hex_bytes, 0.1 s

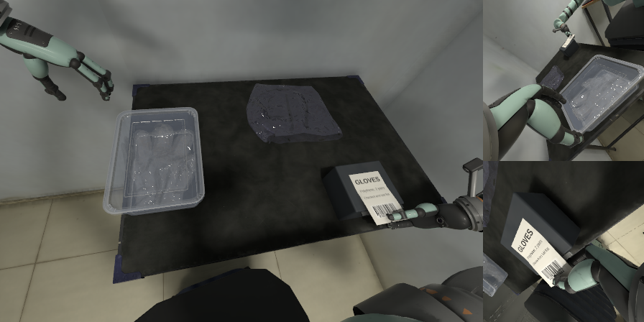R 340 380 105, -100 0 -10, 0 100 0, 0, tips 13 32 104, 18 42 105, 4 41 105. L -254 278 282, 0 100 0, -98 0 -18, 58, tips 12 -4 104, 18 -75 105, 4 -75 105. Base. Head -20 44. Camera 461, 9 86 50, 100 -10 0

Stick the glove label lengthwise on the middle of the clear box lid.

80577B80B800800800FFF8008008008008008008008008008008008008008008008F580080080080080D800800819800800800800800800
